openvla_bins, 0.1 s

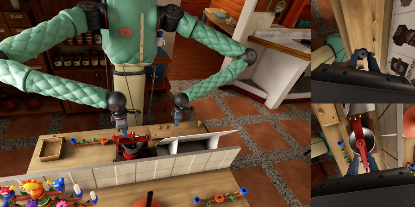R -155 145 910, 6 74 67, 20 65 -73, 26. L 142 135 1236, -9 76 65, -15 63 -76, 27. Base. Camera 975, 9 -76 -65

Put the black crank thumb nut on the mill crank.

122 126 124 133 141 113 61 118 126 113 129 114 115 38 128 128 128
